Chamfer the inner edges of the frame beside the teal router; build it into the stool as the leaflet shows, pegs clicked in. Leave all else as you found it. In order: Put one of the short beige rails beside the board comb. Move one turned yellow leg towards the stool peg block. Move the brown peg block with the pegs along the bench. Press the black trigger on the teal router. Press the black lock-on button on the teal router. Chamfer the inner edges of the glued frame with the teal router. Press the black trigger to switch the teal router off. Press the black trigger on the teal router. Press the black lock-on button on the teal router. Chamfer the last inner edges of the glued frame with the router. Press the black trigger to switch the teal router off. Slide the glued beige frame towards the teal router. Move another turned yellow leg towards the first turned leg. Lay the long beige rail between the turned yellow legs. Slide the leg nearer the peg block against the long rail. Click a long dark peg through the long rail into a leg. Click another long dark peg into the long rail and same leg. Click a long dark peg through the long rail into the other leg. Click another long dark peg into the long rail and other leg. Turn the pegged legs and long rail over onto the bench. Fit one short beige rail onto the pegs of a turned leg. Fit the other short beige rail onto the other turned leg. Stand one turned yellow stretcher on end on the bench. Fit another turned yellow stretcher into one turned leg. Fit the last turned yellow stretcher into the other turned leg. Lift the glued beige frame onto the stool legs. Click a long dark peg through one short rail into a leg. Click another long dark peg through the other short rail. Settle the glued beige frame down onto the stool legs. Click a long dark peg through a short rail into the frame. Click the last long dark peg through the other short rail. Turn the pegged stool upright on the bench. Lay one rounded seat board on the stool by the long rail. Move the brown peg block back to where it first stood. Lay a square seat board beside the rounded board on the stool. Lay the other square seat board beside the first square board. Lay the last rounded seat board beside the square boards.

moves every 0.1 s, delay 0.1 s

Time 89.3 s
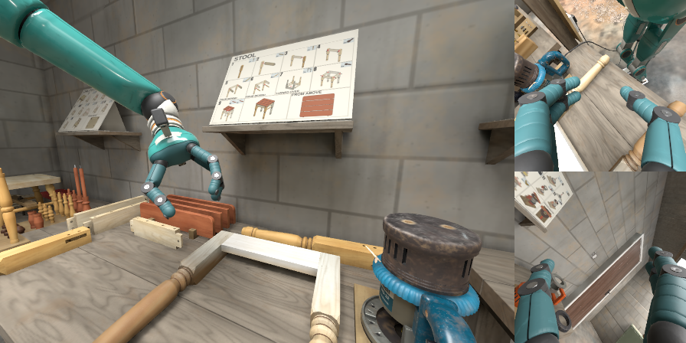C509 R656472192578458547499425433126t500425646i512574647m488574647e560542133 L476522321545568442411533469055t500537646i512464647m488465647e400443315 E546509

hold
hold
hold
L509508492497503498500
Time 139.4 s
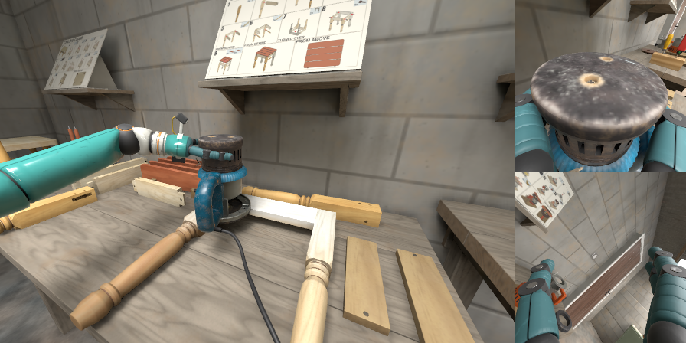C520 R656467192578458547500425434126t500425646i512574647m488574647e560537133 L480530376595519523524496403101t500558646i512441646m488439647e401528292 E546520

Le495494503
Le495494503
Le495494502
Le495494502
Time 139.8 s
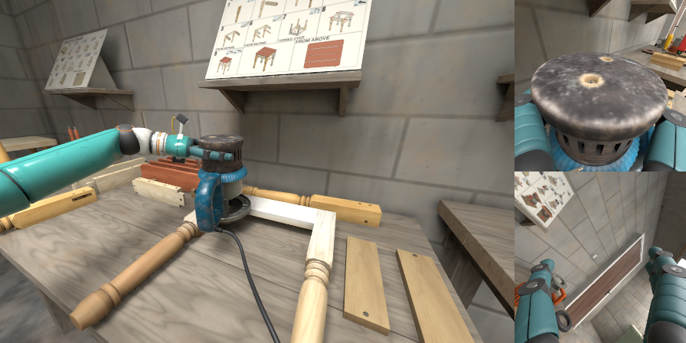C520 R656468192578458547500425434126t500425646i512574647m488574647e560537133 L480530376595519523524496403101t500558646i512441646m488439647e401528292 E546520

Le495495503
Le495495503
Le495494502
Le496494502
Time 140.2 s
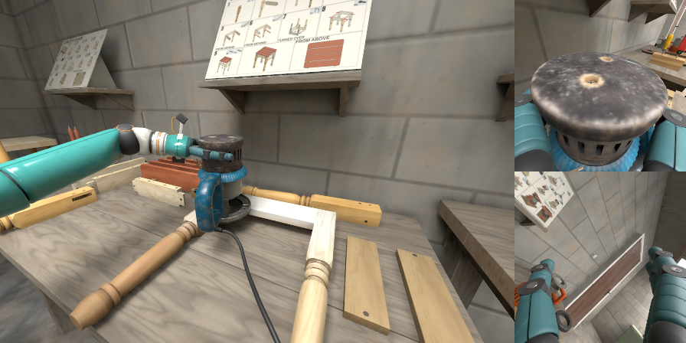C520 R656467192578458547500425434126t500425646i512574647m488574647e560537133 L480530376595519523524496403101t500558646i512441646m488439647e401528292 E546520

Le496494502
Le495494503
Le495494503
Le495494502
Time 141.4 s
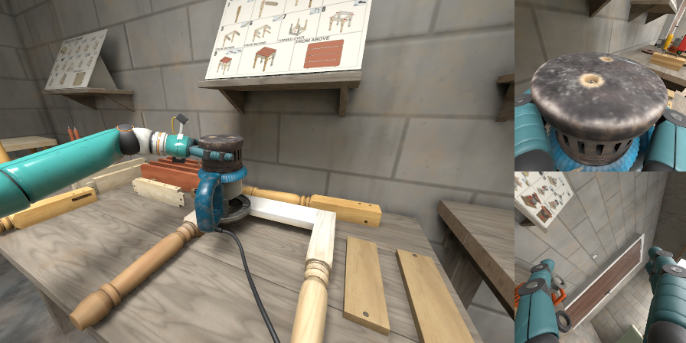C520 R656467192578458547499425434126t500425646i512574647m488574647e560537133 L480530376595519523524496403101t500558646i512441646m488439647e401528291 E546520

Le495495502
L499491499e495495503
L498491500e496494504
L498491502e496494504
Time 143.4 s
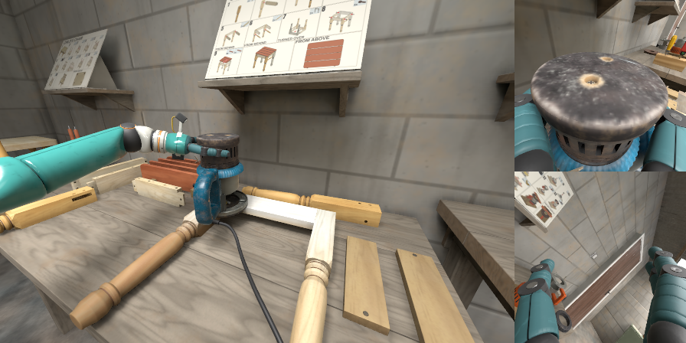C520 R656467192578458547500425434126t500425646i512574647m488574647e560537133 L476530384596519523524496403101t500558646i512441646m488439647e404526297 E546520

L497492501e496494503
Le496495503
Le496495502
Le496494502
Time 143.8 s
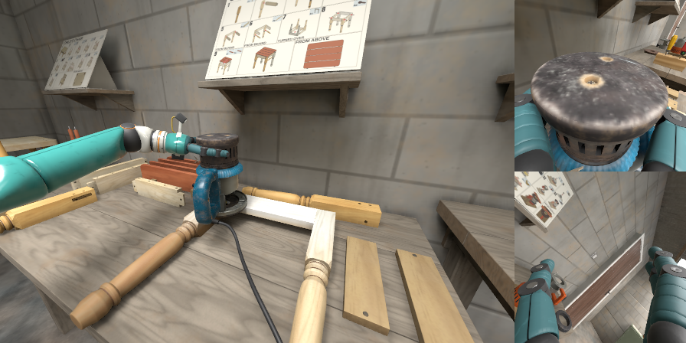C520 R656468192578458547500425434126t500425646i512574647m488574647e560537133 L476530384595519523524496403101t500558646i512441646m488439647e404526298 E546520

Le496494502
Le496495502
Le496495502
Le496495502
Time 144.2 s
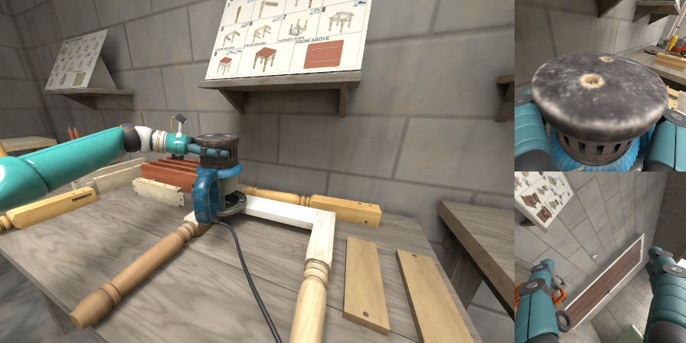C520 R656468192578458547500425434126t500425646i512574647m488574647e560537133 L476530384595519523524496403101t500558646i512441646m488440647e404526298 E546520

Le496494502
Le496495502
L498491499e495495501
L497492498e494495500
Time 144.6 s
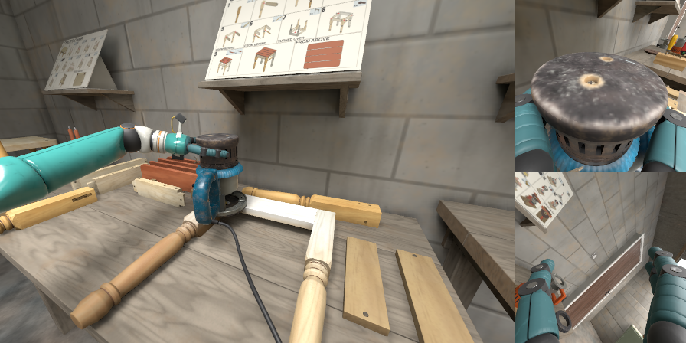C520 R656468192578458547499425434126t500425646i512574647m488574647e560537133 L476530384595519523524496403101t500558646i512441646m488440647e404526298 E546520

L496492496e494495499
L496492494e493496497
L496492494e492495497
L496492494e492495497
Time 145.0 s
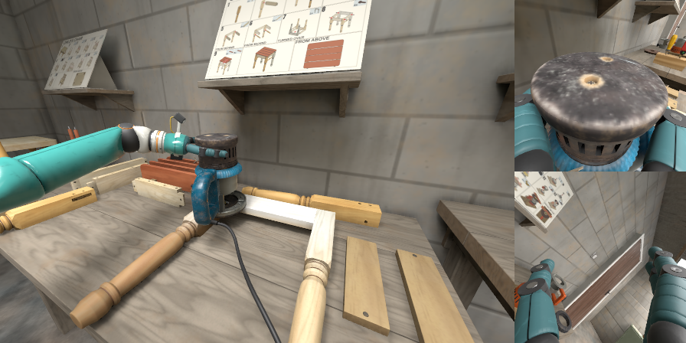C520 R656467192578458547499425434126t500425646i512574647m488574647e560537133 L475530383595519523524496403101t500558646i512441646m488439647e403526297 E546520

L496492494e493496497
L495492493e493497496
L495492493e492496496
L496493494e492495496
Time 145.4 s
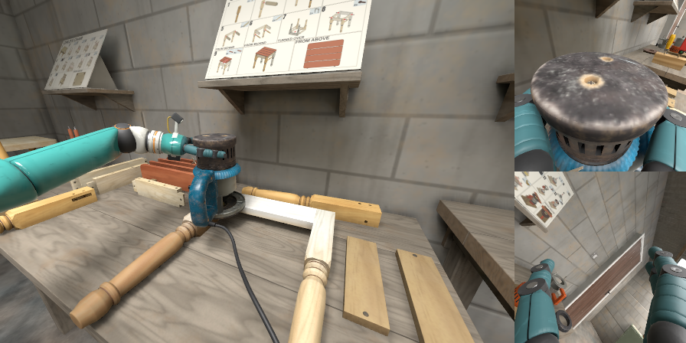C520 R656468192578458547500425434126t500425646i512574647m488574647e560537133 L474530381595519523524496403101t500558646i512441646m488439647e402526295 E546520

L496492494e493496497
L496492494e493496497
L496493494e493496497
L495493494e493496496
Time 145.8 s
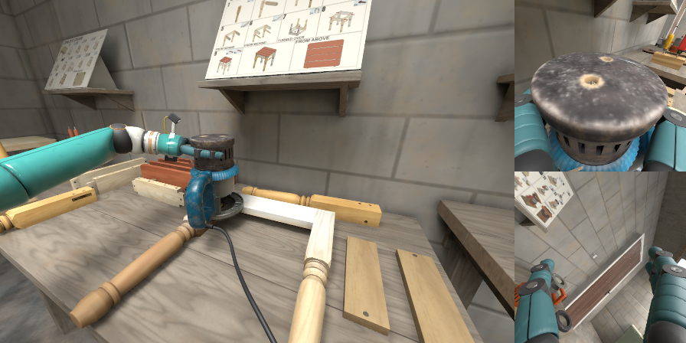C520 R656468192578458547500425434126t500425646i512574647m488574647e560537133 L473530379595519523524496403101t500558646i512441646m488439647e401527293 E546520

L495492493e493496496
L496493494e492495496
L496493495e493496497
L496493494e493496497
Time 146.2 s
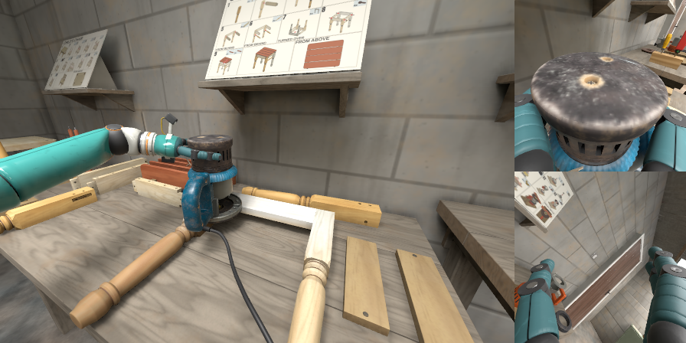C520 R656468192578458547499425434126t500425646i512574647m488574647e560537133 L472530377595519523524496403101t500558646i512441646m488439647e399527291 E546520

L496492494e493496497
L496493495e494496498
Le495495499
Le495495500
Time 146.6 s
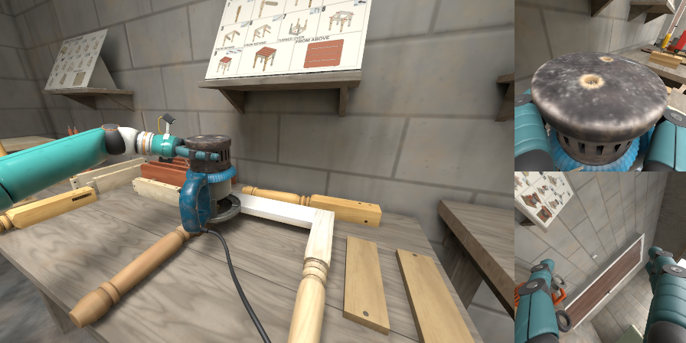C520 R656467192578458547500425434126t500425646i512574647m488574647e560537133 L472530376595519523524496403101t500558646i512441646m488439647e398527289 E546520

Le496495501
Le496495501
Le496495501
Le496495501
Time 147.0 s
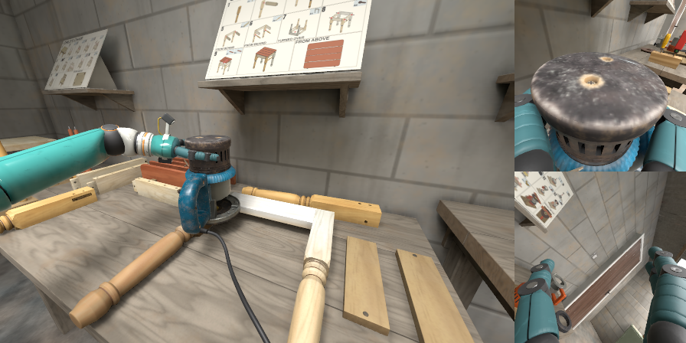C520 R656467192578458547499425434126t500425646i512574647m488574647e560537133 L471530376595519523524496403101t500558646i512441646m488439647e398527289 E546520

Le496496501
Le496496501
Le496496501
Le496496501
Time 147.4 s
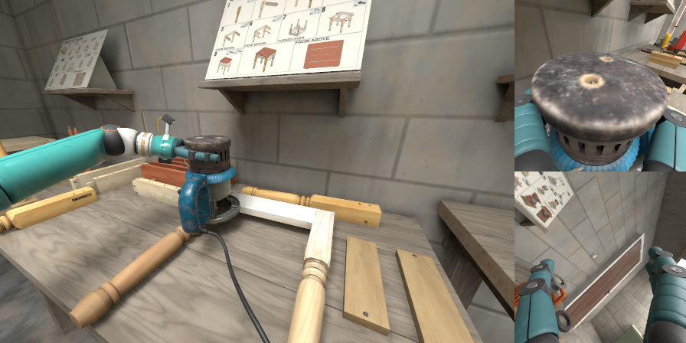C520 R656468192578458547499425434126t500425646i512574647m488574647e560537133 L471530376595519523524496403101t500558646i512441646m488439647e398527289 E546520

L498492498e495496500
L497492497e495496499
L497492495e494496498
L496492494e493495497
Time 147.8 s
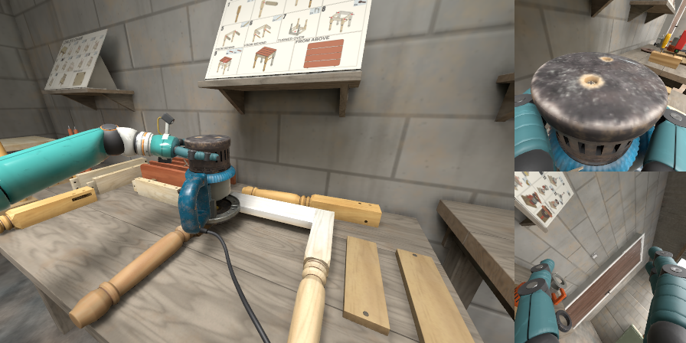C520 R656468192578458547500425434126t500425646i512574647m488574647e560537133 L471530375595519523525496403101t500558646i512441646m488439647e398527289 E546520

L496493493e493496496
L496493493e493496496
L496493493e493495496
L496493494e493495496
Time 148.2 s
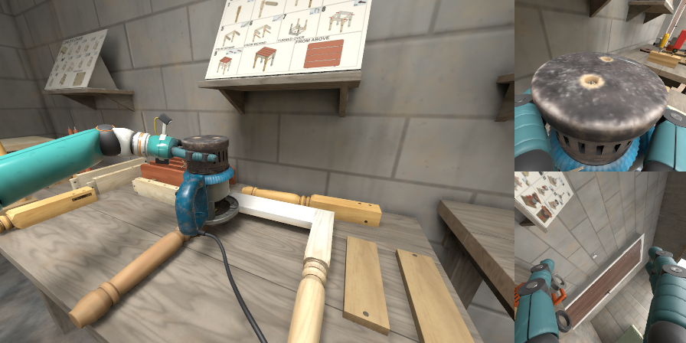C520 R656467192578458547500425434126t500425646i512574647m488574647e560537133 L470530373595519523524496403101t500558646i512441646m488439647e397527287 E546520

L496493494e494496497
L496493494e493496497
L496493493e492495496
L495493493e493495496
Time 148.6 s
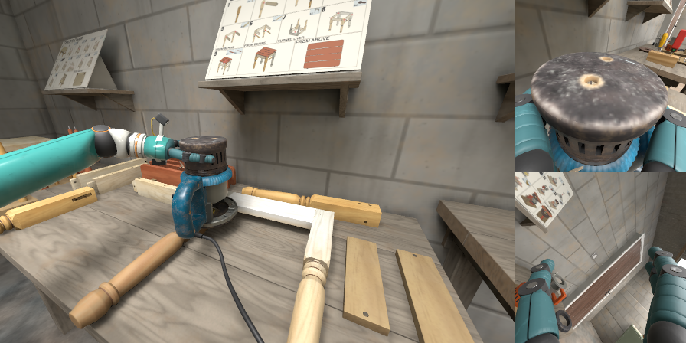C520 R656468192578458547500425434126t500425646i512574647m488574647e560537133 L469530371595519523524496403101t500558646i512441646m488439647e396528285 E546520

L495493494e494496496
L496493494e493496496
L496493494e493495496
L496493494e493495496
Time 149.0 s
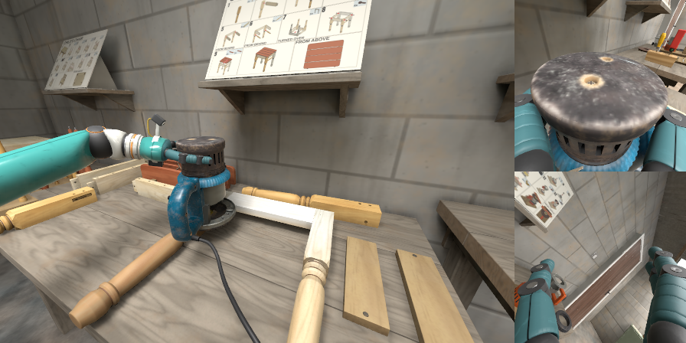C520 R656468192578458547500425434126t500425646i512574647m488574647e560537133 L468530369595519523524496403101t500558646i512441646m488439647e395528283 E546520

L496494493e493495496
L496494493e493496496
L495493494e493495496
L496493494e493495496
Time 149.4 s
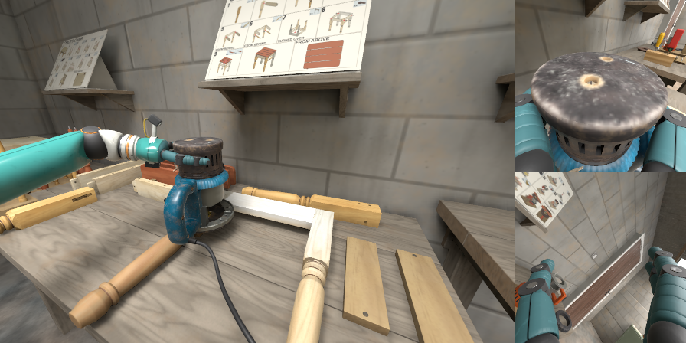C520 R656468192578458547500425434126t500425646i512574647m488574647e560537133 L467530367595519523524497403101t500558646i512441646m488439647e394528281 E546520

L496494493e493495496
L496494493e493495496
L496494494e493495496
L496493494e493495496
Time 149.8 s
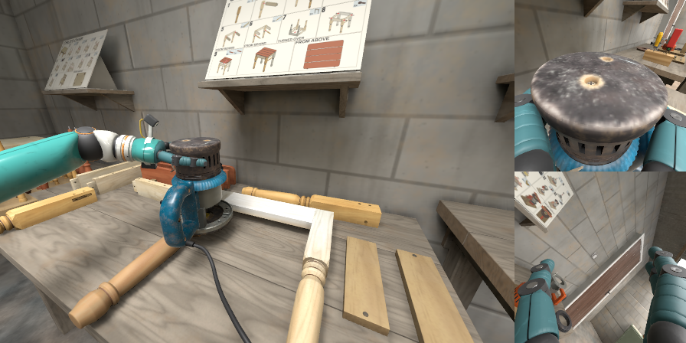C520 R656468192578458547499425434126t500425646i512574647m488574647e560537133 L466530365595519523524497403101t500558646i512441646m488439647e393528278 E546520

L496493494e493495496
L496494494e493495496
L495494493e493495496
L495494494e494495496
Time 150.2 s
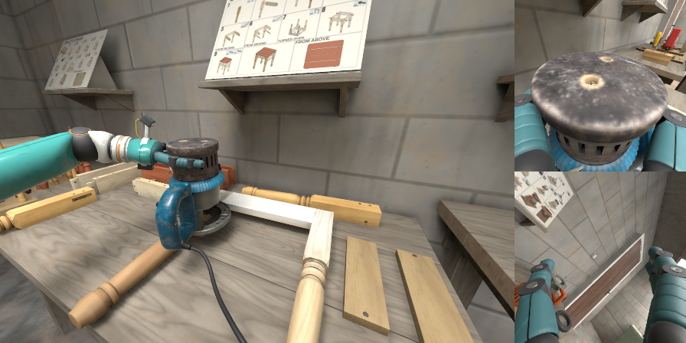C520 R656468192578458547500425434126t500425646i512574647m488574647e560537133 L465530363595519523524497403101t500558646i512441646m488439647e392528276 E546520

L496494494e494495496
L496493494e493495496
L496494494e493495496
L496494493e493495496
